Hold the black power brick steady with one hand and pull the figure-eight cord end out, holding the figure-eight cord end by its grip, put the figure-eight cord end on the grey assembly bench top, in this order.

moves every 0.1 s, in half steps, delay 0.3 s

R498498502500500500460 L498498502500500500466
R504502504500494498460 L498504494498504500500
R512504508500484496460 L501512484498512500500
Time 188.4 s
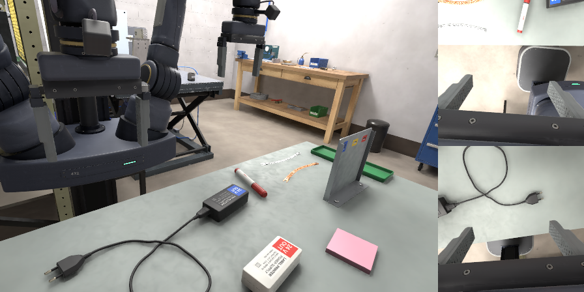C523 R462542335500600500418500443110e392463364 L517525430500600500418500443110e466458488

R519510513500474496500 L503520472496520500500
R525512515498466494460 L504526464494524500500
R527514519498462494460 L504530460494526500500
R527514521500462494500 L504530460494526500500
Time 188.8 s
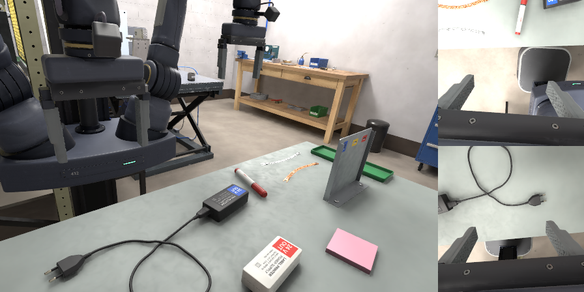C523 R463542336501600500421501439100e392463364 L517526428500600499416499446106e467458488

R529516519500464494500 L504528460494528500500
R529516519500462492500 L502530460494528500500
R529516519500462492500 L502530460492528500500
R527516521500462492500 L502530462492528500500
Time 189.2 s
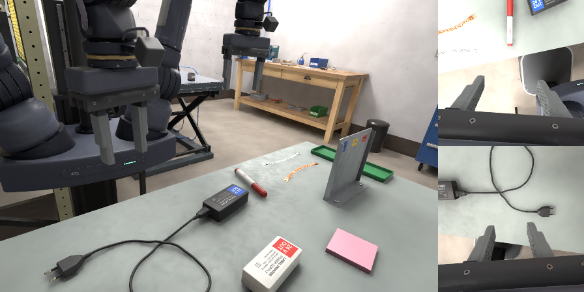C523 R470546339505600501441504419046e395464363 L519533419499600495407497465076e472457483

R527518519498462494500 L504532462494528500500
R527516519498462494500 L504532462494526500500
R527518519500462494500 L504532460494526500500
R527518519500462492500 L502532462494528500500
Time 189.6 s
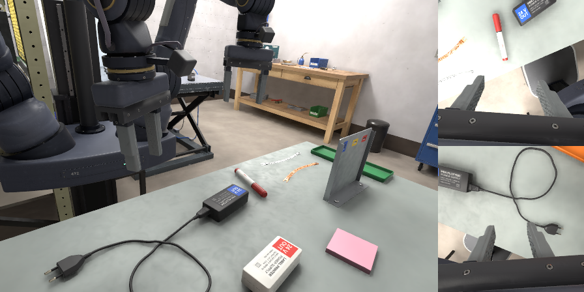C523 R476550343510599503465506406046e398467360 L519539411497600491401496485076e477457478

R525520519500462492500 L502532462494528500500
R523520519500462492500 L502532464492528500500
R525520519498462494500 L502532464492526500500
R525522519498462494500 L500534464494526500500
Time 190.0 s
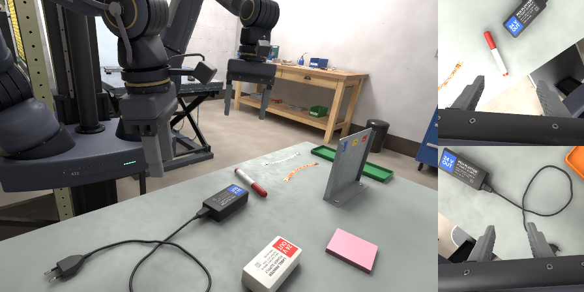C523 R482554347513599505493506400046e401470358 L520546403495599488400495504076e484457471

R523524521500462494500 L500536464494528500500
R521524517500462492500 L499536466494528500500
R519524517500462492500 L497536466492528500500
R519524517500462492500 L497536468492526500500
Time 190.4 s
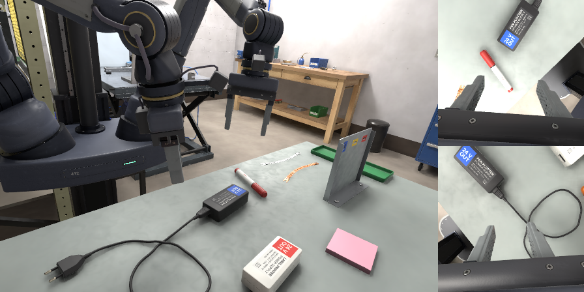C523 R488558351515598509520506402046e405473355 L521554395492599485403495524076e489459465

R517528517500462494500 L497538470494528500500
R515530517498462494500 L497540472494528500500
R513532515498462492500 L495542472494528500500
R513532515500462492500 L495544476494526500500
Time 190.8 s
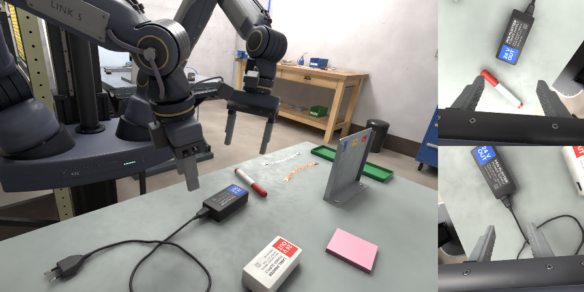C523 R492564354517598514546504411046e409478351 L521562388488598482409497542076e496462458

R508528510500466494500 L493538482494524500500
R506522508500474496500 L493530488494520500500
R502514506500484496500 L494518496496512500500
L496508500
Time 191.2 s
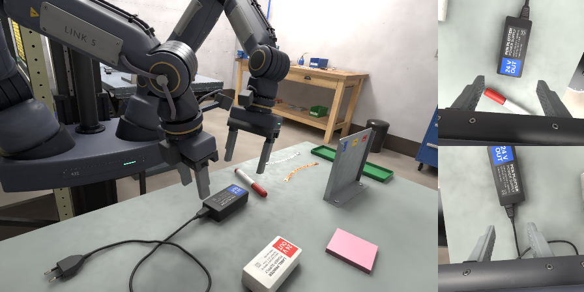C523 R496571357517597518568501427046e412484348 L520571382484597481420498559076e502466451

R496500502500498500500
hold
hold
hold
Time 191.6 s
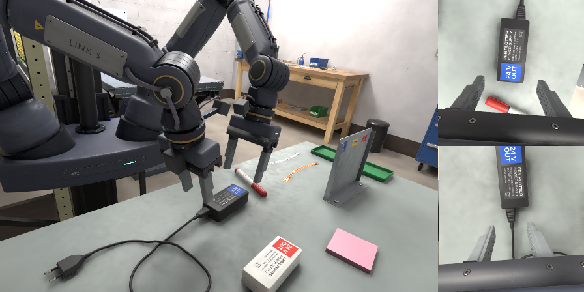C523 R496573358517597520575500434046e414487346 L520574381483597480424500565076e506468449

hold
R496498502 L496496500
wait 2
R498498500
L498498502
R498502500 L498500502
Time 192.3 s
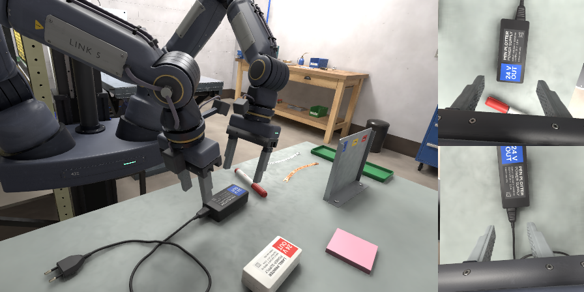C523 R496573358517597520576500435046e414487346 L520574381483597480424500565076e505468449

R500514502 L496512498
R504528504 L494528494500502498500
R506540508 L490542492
R508546510498500498500 L490548492
R506546510 L490546492
R506540508 L492540492
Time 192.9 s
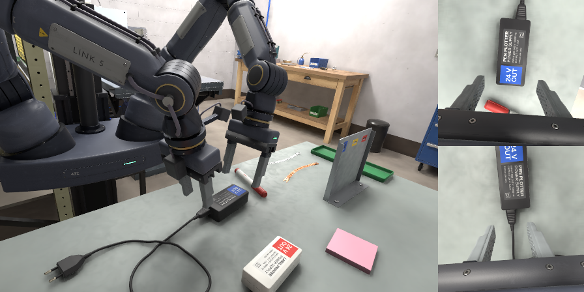C523 R497577358517597520576500434046e415488346 L519578380483597481425500566076e507469448

R504526506 L492526496
R502514504 L494516498
R498504502
hold
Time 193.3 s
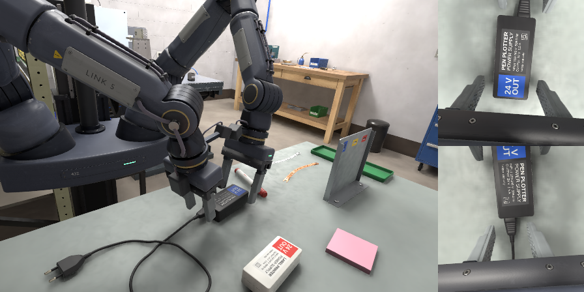C523 R499586360517597519576500434046e419492345 L518587378483597481425500566076e510473442

L498498500
hold
R498498500500500500460 L498498500500500500460
R498500500500500500460 L498498500500500500460
R498500502500500500460 L498498500500500500460
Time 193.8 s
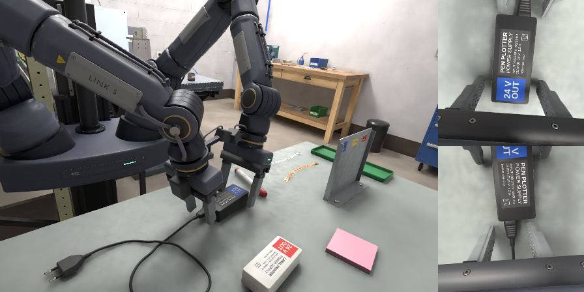C523 R499588360517597519576499434046e420493345 L517589378483597481425500566076e511474441

R498498502500500500460 L498498502500500500460
R498498502500500500472 L498498502500500500460
R498498500 L498498502500500500490
L498498500500500498490
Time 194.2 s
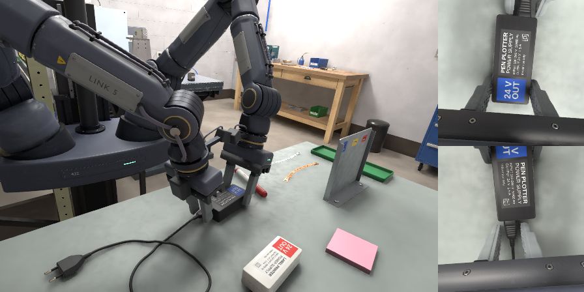C523 R499588360517597519576500434021e420493345 L517589378483597481425500566050e511474441

L498498500500500498490
hold
hold
hold
hold
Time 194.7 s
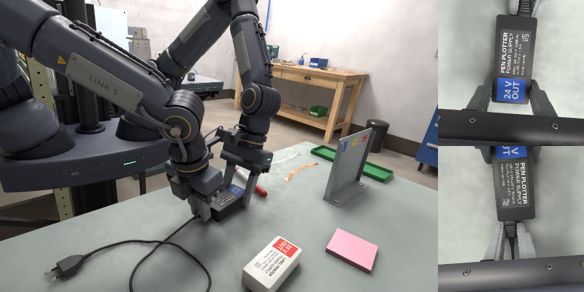C523 R499588360517597519576500435017e420493345 L517589378483597481425500566050e511474441

R494498498
R492498494 L500498504
R488498490
R487498487 L504498506
R487498485
R487500485
R487500487
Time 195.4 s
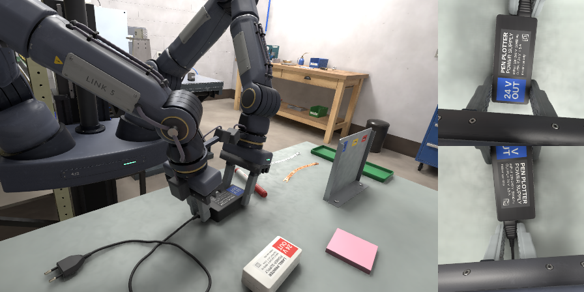C523 R498588360518596520576499435017e419493345 L517589378483597480425501566050e511474441

R487500487
R487500485
R485500485
R481500481 L502498506
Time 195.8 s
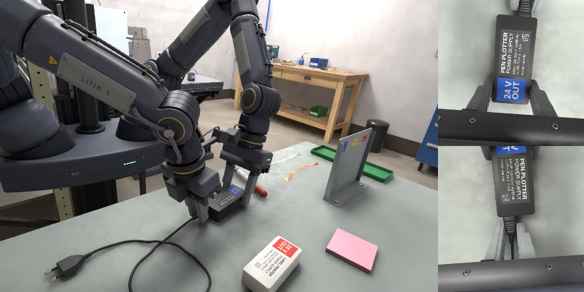C523 R497588359518596520576499435016e418493344 L517589378483596480425501566050e511474441

R477500475
R475500473 L502498506
R477500477
L502498506
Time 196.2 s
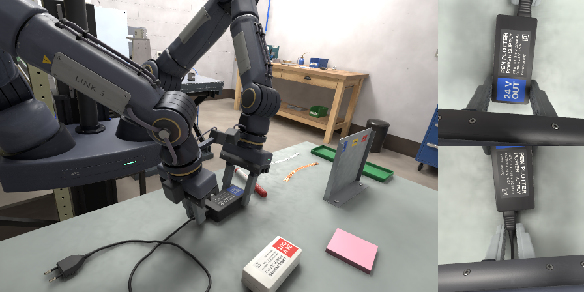C523 R496588357518596520576499435015e417493343 L517589378483597480425501566050e511474441

R489500488
hold
hold
R492500494498500502532
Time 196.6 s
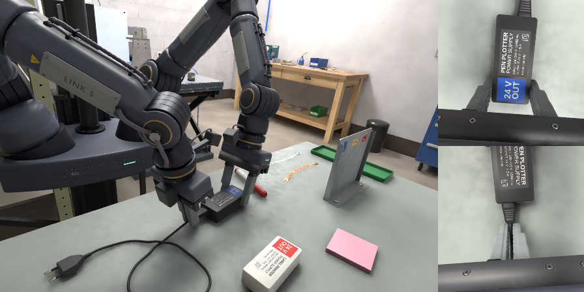C523 R494588355518596520576499435006e415492342 L516589377483596480425501566050e511474441

R496500498
R500500502
R502500504496502504500
R504500508 L502498504500500500500
R507500512496500504500
R509500514494500506500 L498498500
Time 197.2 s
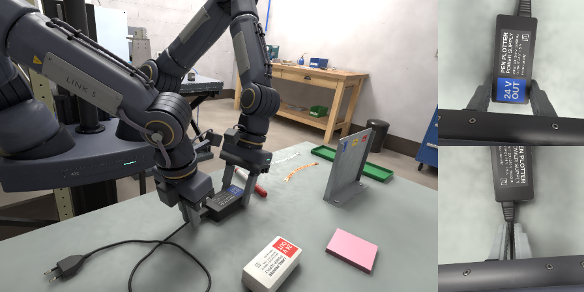C523 R494588355518596520576500435010e415493342 L517589378484597480425501566050e511474441

R513500519494500506500
R511502518494500506500
R511500516494500504500
R507500514496500504500
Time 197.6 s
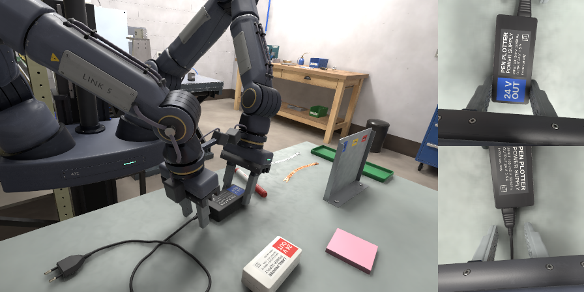C523 R496588358514598516575500434038e419492345 L517589378483597481425500566050e511474441

R506500508
R502500504
hold
hold
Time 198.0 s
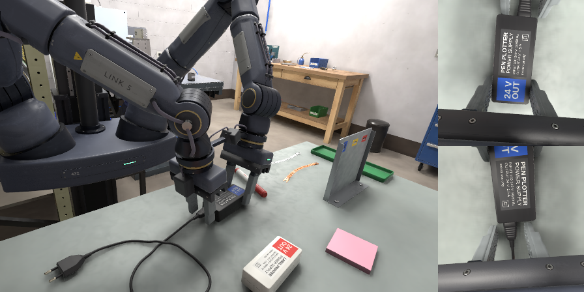C523 R499589361511598513575500434038e423492349 L517589378483597481425500566050e511474441

R496496502500498500462
hold
R496498502
hold
hold
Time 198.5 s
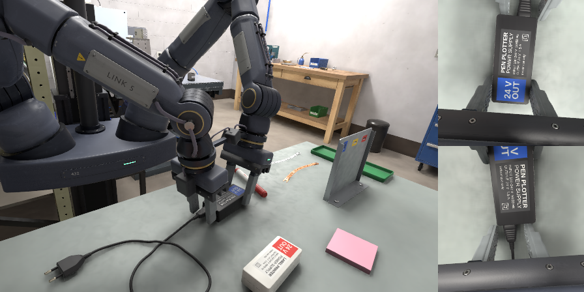C523 R499589361511599513576500435038e424493350 L517589378483597481425500566050e511474441

hold
hold
hold
R496498498
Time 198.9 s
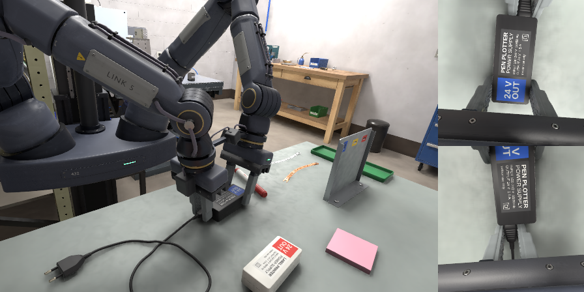C523 R499588361511599513576500435018e424493350 L517589378483597481425500566050e511474441

R494498496 L500498502
R492498494
R490498494 L502498504
R490498492 L504498506
R490500492
R490500492
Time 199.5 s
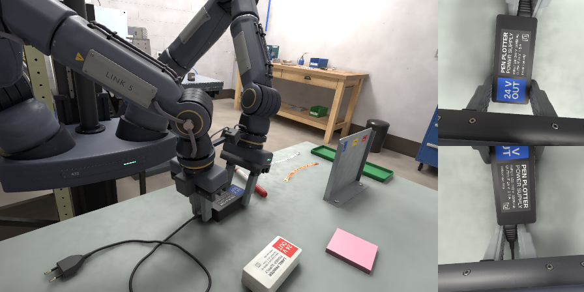C523 R499588361511598514576500435018e424493349 L517589378483597480425500566050e511474441

R488500490
hold
R488500490
R488500490
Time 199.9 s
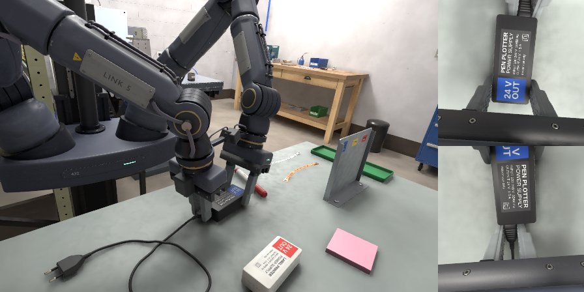C523 R499588361512598514576500435018e423493349 L517589378483596480425500566050e511474441

R489500488
R487500487
hold
R487500487
hold
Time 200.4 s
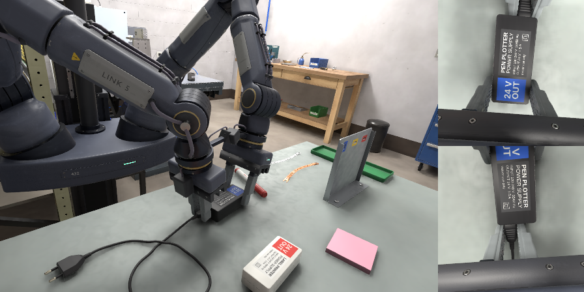C523 R499588361512598515576500435018e423492349 L517589378483596480425500566050e511474441

R487500485
hold
R485500485
R485500485
hold
R487500485
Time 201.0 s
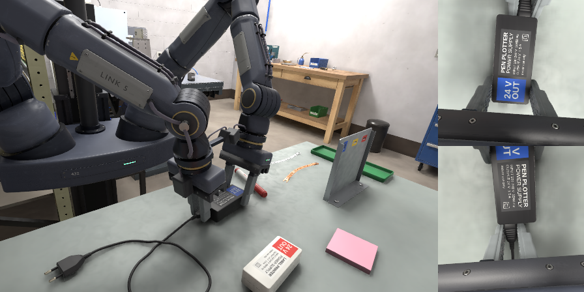C523 R498588360512598515576500435018e422492348 L516589378483596480425500566050e511475441

R487500485
R485500485
R485500483
R485500483 L506498508
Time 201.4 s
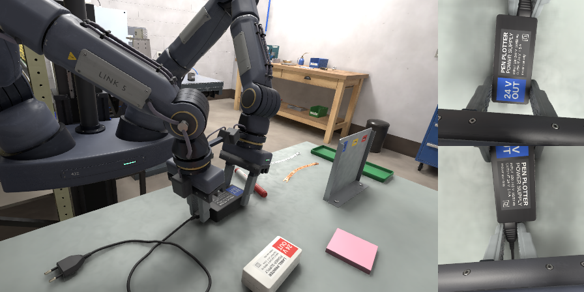C523 R498588360512598515576500435018e422492348 L516589378482596480425500566050e511475441

R490500490 L500498502
R492498496
hold
L496498500
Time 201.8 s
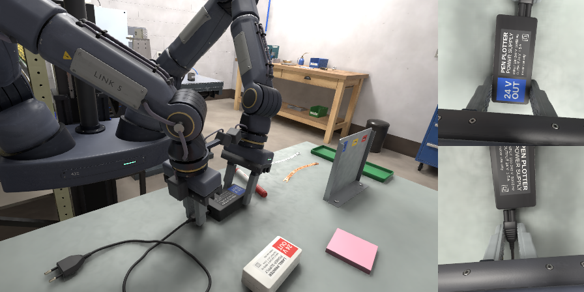C523 R496588357511598513576501435018e421492348 L518589379483597481425500566050e511474441

hold
hold
R492498494
R487500487
R481502479496502502500
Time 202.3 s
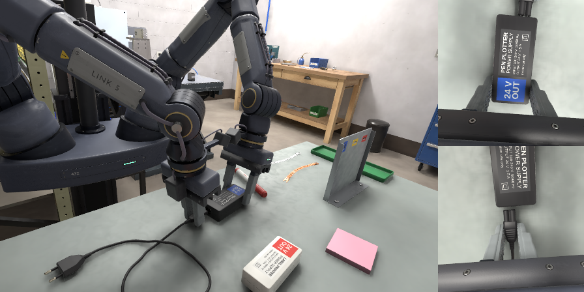C523 R495588357511599513576501435018e421492347 L517589379483597481425500566050e511474441

R479504477494502504500
R479504479494500504500
R481506481496500504500
R487504487496500504500
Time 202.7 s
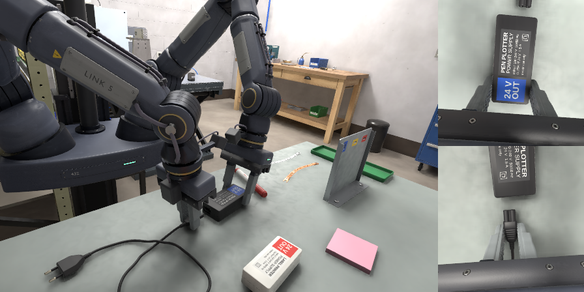C523 R493589354510599512575500434018e419491347 L517589379483597481425500566050e511474441

R492504494
hold
R498500500
hold
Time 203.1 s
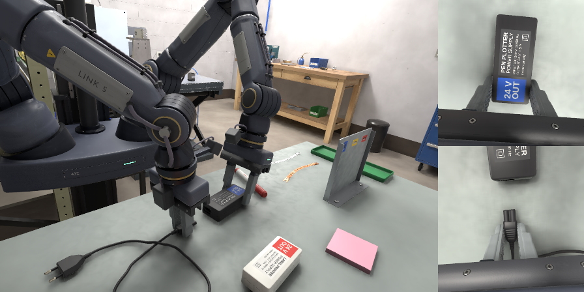C523 R490590351507599509576500434018e419491346 L517589379483597481425500566050e511474441

hold
R498498500500500500528 L498498500500500500526
hold
hold
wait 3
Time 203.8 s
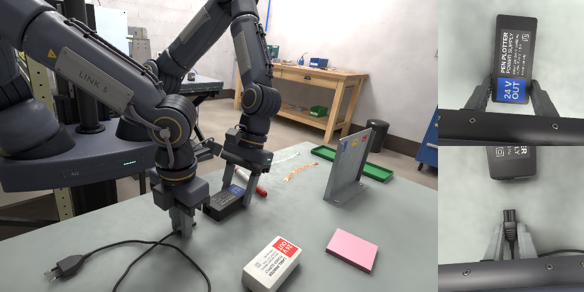C523 R490590350507599509576500434018e419491346 L517589378483597481425500566061e511474441

hold
hold
R496486500 L500486504
R494462498 L504462508
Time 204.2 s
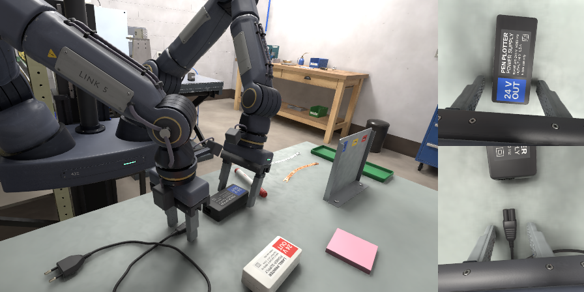C523 R490590350507599509576500434046e419491346 L517589378483597481425500566076e511474441

R494434496 L509434514
R492412494 L513414519
R492410492 L513414519
R492424494 L509428514
R494452496 L506452510
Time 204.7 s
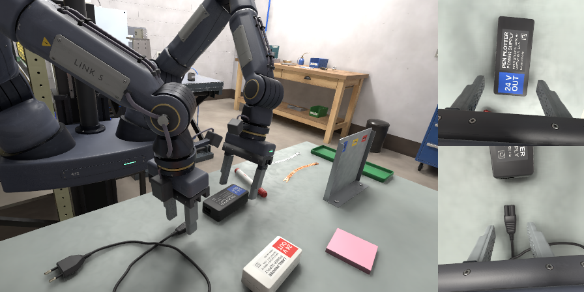C523 R489584350507599509575500434046e416487347 L518582380483597481425500566076e508471445

R496478498 L502478504
L498494502
hold
hold
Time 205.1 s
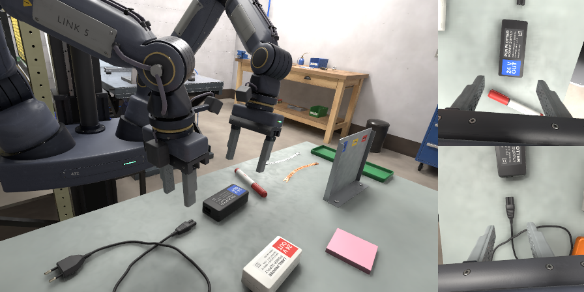C523 R488569348507599508575500434046e411482349 L521567383483597480425501566076e503466453

hold
hold
hold
hold
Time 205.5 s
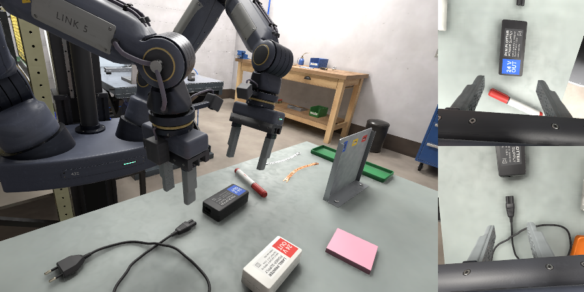C523 R488568348507599509576500434046e411481349 L521567383483597481425500566076e503466453

hold
hold
hold
hold
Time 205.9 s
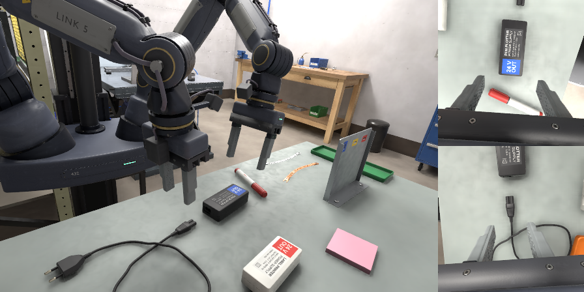C523 R488568348507599509576500434046e411481349 L521567383483597481425500566076e503466453

done
